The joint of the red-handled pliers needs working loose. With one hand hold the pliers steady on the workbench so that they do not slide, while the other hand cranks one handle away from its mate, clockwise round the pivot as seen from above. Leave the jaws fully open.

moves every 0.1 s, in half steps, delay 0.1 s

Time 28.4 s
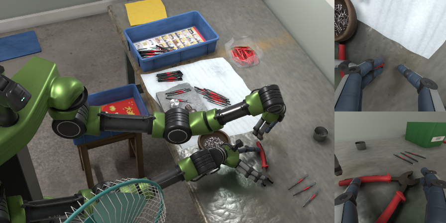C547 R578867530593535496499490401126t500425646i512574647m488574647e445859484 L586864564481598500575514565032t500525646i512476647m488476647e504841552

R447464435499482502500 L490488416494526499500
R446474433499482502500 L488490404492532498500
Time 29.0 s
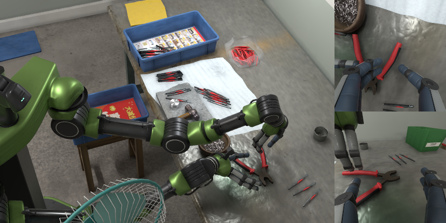C547 R568860516593536508514488402126t500425646i512574647m488574647e442873474 L585863544483598499589516542034t500526646i512475647m488475647e503846543

L496526479492528498500
R498498499500498500500 L496534491
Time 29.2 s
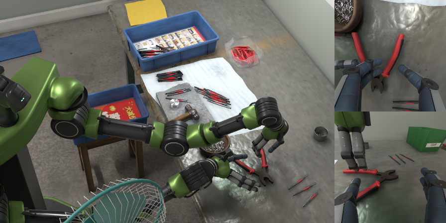C547 R567860516593536510515488402126t500425646i512574647m488574647e442874473 L585864541483599499594516531034t500526646i512475647m488475647e502849543

L498534496
L498532499
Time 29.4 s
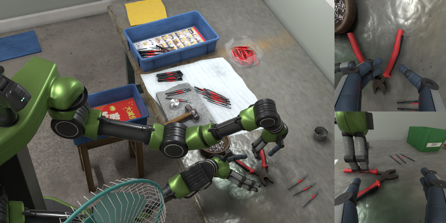C547 R567860516593537510516488402126t500425646i512574647m488574647e442874473 L584867540483599498595517527034t500526646i512475647m488475647e501852543

L498520499500500500500
R497498498
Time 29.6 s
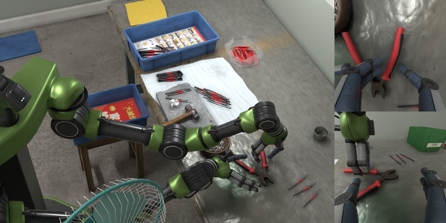C547 R567860516593537510516488402126t500425646i512574647m488574647e442874473 L585870540483599498595517526034t500526646i512475647m488475647e501852543

hold
hold
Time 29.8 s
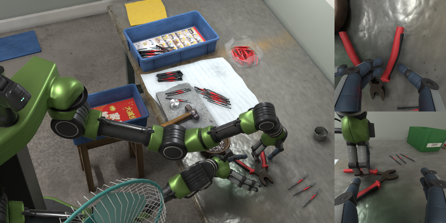C547 R567860516593537510516488402126t500425646i512574647m488574647e442874473 L585870540484599498595516526034t500525645i512475647m488475647e501853543

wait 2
Lt500496500i500505500m500505500
hold
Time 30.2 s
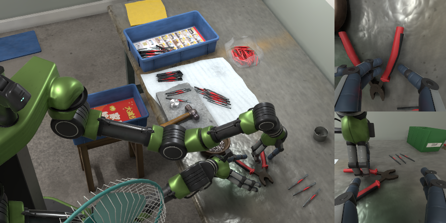C547 R567860516593537510516488402126t500425646i512574647m488574647e442874473 L585870540484599498595516526033t500525645i512475647m488475647e501853543

Lt500495500i500505500m500505500
Lt500496500i500505500m500505500
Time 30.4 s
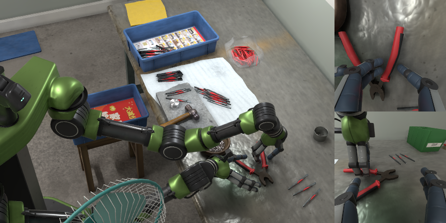C547 R567860516592537510516488402126t500425646i512574647m488574647e442874473 L585870540484599498595516526027t500522645i512479647m488479647e501853543

Lt500496501i500505500m500505500
Lt500496501i500505500m500505500
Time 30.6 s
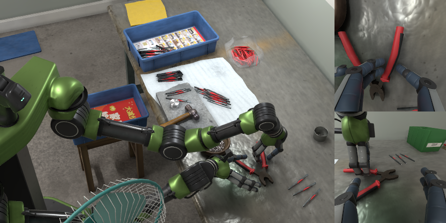C547 R567860516592537510516488402126t500425646i512574647m488574647e442874473 L585871540484599498595516526022t500520645i512481647m488481647e501853543

R498498499 Lt500496501i500505500m500501500
Lt500495500i500505500
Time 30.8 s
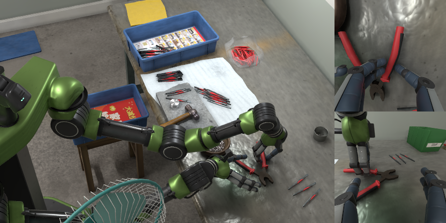C547 R567860516593537510516488402126t500425646i512574647m488574647e442874473 L585871540484599498595516526018t500518646i512483647m488482647e501853543

Lt500497500i500505500
Lt500500499i500505500
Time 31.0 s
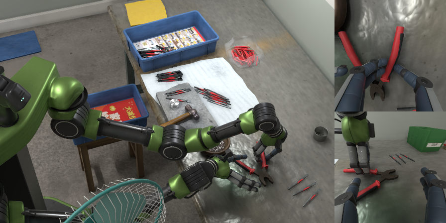C547 R567860516593537510516488402126t500425646i512574647m488574647e442874473 L585871540484599498595516526015t500516646i512486647m488482647e501853543

Lt500498499i500501499m500502499
Lt500493497i500504498m500506498
Lt500488496i500507497m500509497
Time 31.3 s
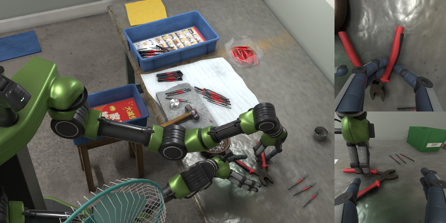C547 R567860516593537510516488402126t500425646i512574647m488574647e442874473 L585871540484599498595516526014t500515645i512488647m488482647e501853543

Lt500486494i500510496m500511496
L500500500t500487495
L508498502502500497500
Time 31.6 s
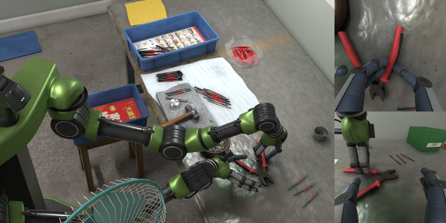C547 R567860516593537510516488402126t500425646i512574647m488574647e442874473 L585871540483599498595517526012t500514645i512488646m488483646e501853543

L519496506501500494500
L530496512502498492500
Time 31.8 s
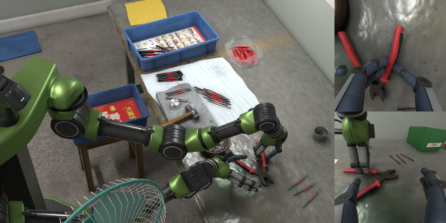C547 R567860516593537510516488402126t500425646i512574647m488574647e442874473 L585871540483599498595517526011t500514645i512488646m488483646e501853543

L537496519501498489500
L542498526501498489500
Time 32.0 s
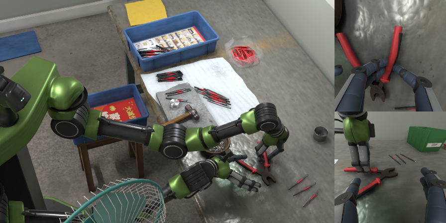C547 R567860516592537510516488402126t500425646i512574647m488574647e442874473 L588871541486599499595514527011t500513645i512488646m488483646e502850544

L543498534502498488500
L542498540502498488500
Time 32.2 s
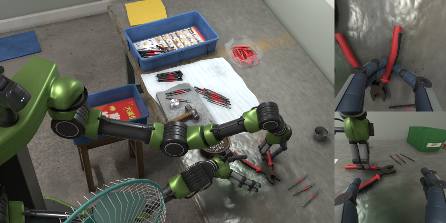C547 R567860516593537510516488402126t500425646i512574647m488574647e442874473 L592871543489599499596511527011t500513645i512488646m488483646e503847545

L537498540501500489500
L533498539501500489500
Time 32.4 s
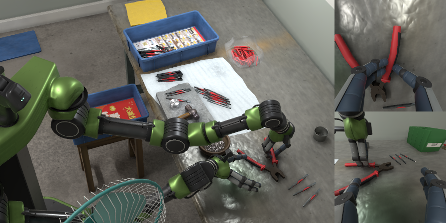C547 R567860516593537510516488402126t500425646i512574647m488574647e442874473 L595871546491600499596509528011t500513645i512488646m488483646e503846546

L523498532
Li500511495m500509497
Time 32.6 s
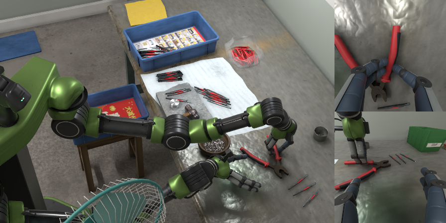C547 R567860516593537510516488402126t500425646i512574647m488574647e442874473 L599871550494600500596506528010t500513645i512488646m488484646e503843549

hold
hold
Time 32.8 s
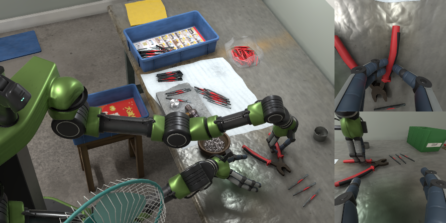C547 R567860516593537510516488402126t500425646i512574647m488574647e442874473 L600870551495600500596505528010t500513645i512488646m488484646e504842549

hold
R513500521499500502500
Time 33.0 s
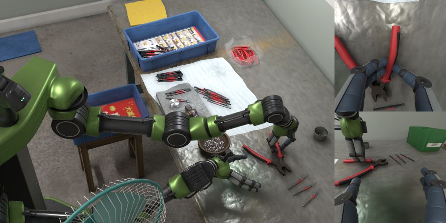C547 R567860516593537510516488402126t500425646i512574647m488574647e442874473 L600870551495600500596504528010t500513645i512488646m488484646e504842549

R531502543
R542506560498502503500
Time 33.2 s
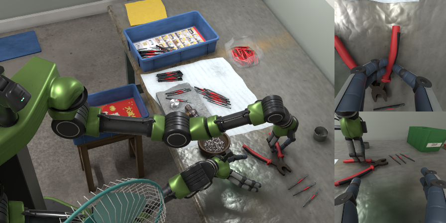C547 R567860516592537510516488402126t500425646i512574647m488574647e442873473 L600870551496600500596504528010t500513645i512488646m488484646e504842549

R540512559497502505500
R531522547497504505500
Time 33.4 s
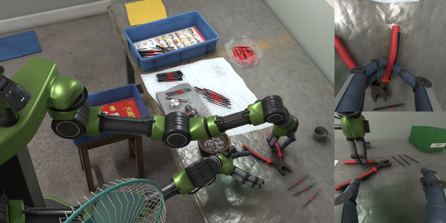C547 R572861522592538510515487402126t500425646i512574647m488574647e445864478 L600870552496600500596504528010t500513645i512488646m488484646e504842549

R522528533497502505500
R511530520
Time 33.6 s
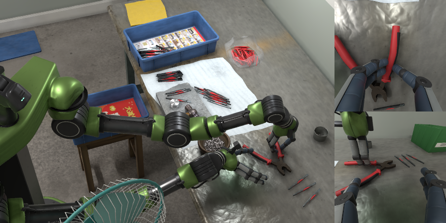C547 R575863526591540508515486402126t500425646i512574647m488574647e447859480 L600870552496600500596504528010t500513645i512488646m488484646e504842549

R506524510
R500516504
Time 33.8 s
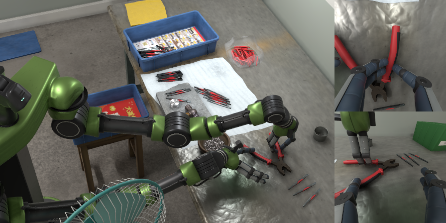C547 R576866528591541508515486402126t500425646i512574647m488574647e447858480 L600870552496600500596504528010t500513645i512488646m488484646e504842549

hold
hold
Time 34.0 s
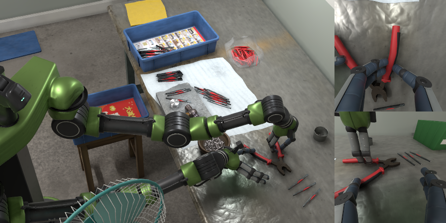C547 R576867528591540508515486402126t500425646i512574647m488574647e447858480 L600870551496600500596504528010t500513645i512488646m488484646e504842549

hold
R497508498 L496500500500494500500
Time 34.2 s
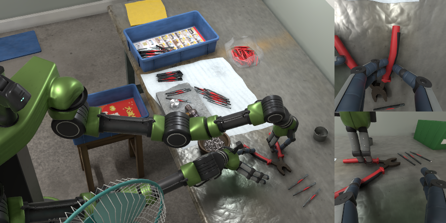C547 R576867528591540508515487402126t500425646i512574647m488574647e447858480 L600870551496600500596504528010t500513645i512488646m488484646e504842549

L490500501500488500500
R498508499 L481500501499476502500
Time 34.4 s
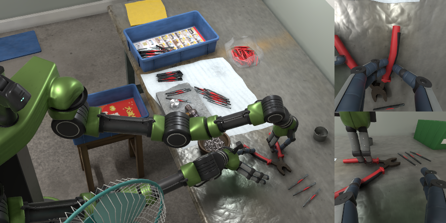C547 R576867528591540508515487402126t500425646i512574647m488574647e447858480 L600870552496600500595504530010t500513645i512488646m488484646e504842549

R498508499 L475500500498464503500
Rt500499500 L469500498498454503500
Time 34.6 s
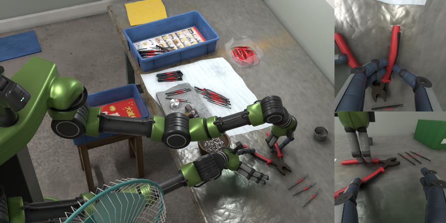C547 R576867528591540509515487402126t500425646i512574647m488574647e447858480 L598870552495600499593505536010t500513645i512488646m488484646e503843549

L466500495498448503500
Rt500499499 L466500492498446503500
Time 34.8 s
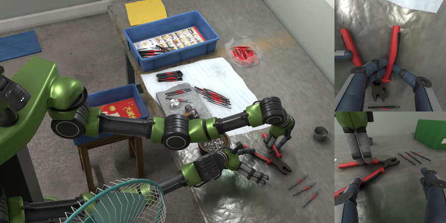C547 R576867528591540509515488402126t500425646i512574647m488574647e447858480 L595870551495600497586506551010t500513645i512488646m488484646e503846547

Rt500499499 L466500490497448505500
L471500490497458505500
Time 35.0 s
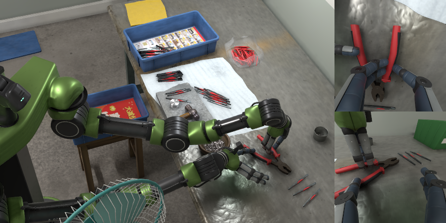C547 R576867528591540509515488402126t500425645i512574647m488574647e447858480 L593870551494600496577507564010t500513645i512488646m488484646e503847546

L477500492498468503500
hold
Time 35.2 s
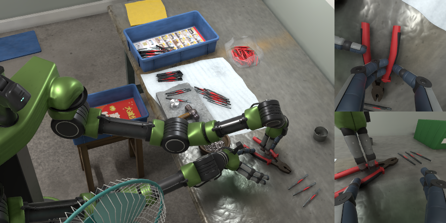C547 R576867528591540509515488402126t500425645i512574647m488574647e447858480 L591870550494600494569509572010t500513645i512488646m488484646e503847546

Rt500498500 L494500499501496503500
L503500502502512501500
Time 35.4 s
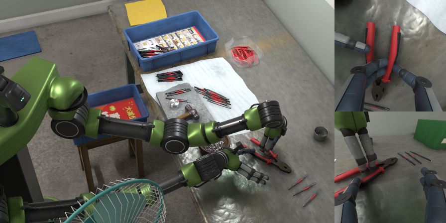C547 R576867528591540509515488402126t500425645i512574647m488574647e447858480 L590870550494600494567509574010t500513645i512488646m488484646e503847545

L511500504503524499500
L519500506502536497500
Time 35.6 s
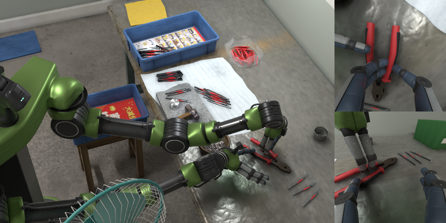C547 R576867528591540509515488402126t500425646i512574647m488574647e447858480 L591870550493600495569509572010t500513644i512487646m488484646e503847545

Rt500499499 L526500508502542497500t500490496i500513495
L528500507502546497500
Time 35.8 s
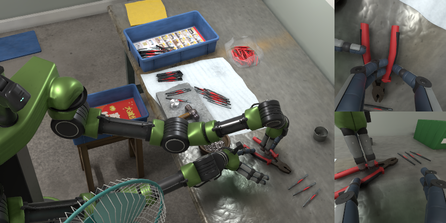C547 R576867528591540509515488402126t500425646i512574647m488574647e447858480 L592870550493600496576508564010t500513644i512487646m488484646e503846546

L529500505502548497500
L528500504503548495500
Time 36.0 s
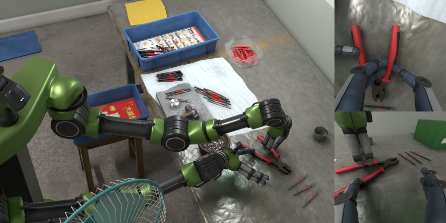C547 R576867528591540509515488402126t500425646i512574647m488574647e447858480 L595870551493600497584507554010t500513644i512488646m488484646e503845547

L527500501501546494500
L523500499500540496500
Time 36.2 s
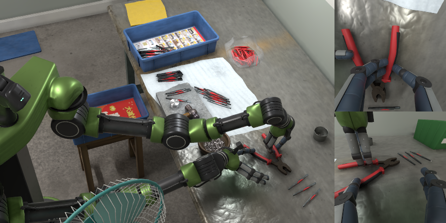C547 R576867528591540509515488402126t500425645i512574647m488574647e447858480 L598870552494600499592505539010t500513644i512488646m488484646e503844548

L519500499500532496500
L512500500499520497500
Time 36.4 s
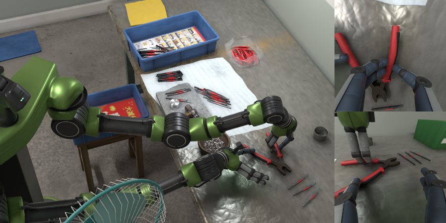C547 R576867528591540508515488402126t500425645i512574647m488574647e447858480 L599870552495600500595505530010t500513645i512488646m488484646e504842549

L505500499
hold
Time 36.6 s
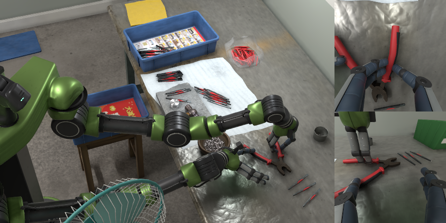C547 R576867528591540509515488402126t500425645i512574647m488574647e447858480 L600870552496600500596504526010t500513644i512488646m488484646e504842549

hold
L500500500
Rt500499500
Lt500495498i500506498m500504499
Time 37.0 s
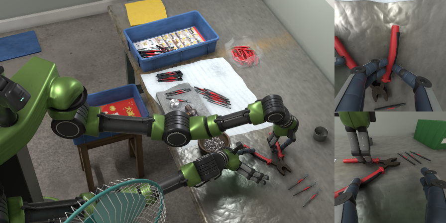C547 R576867528591540508514488402126t500425646i512574647m488574647e447858480 L600870551496600500597504526010t500513644i512488646m488484646e504842549

L500498500t500501500i500501500m500501500
R496498500 L500488500t500502500i500499500m500499500
R494480499 L497470501t500503500i500497500m500497500
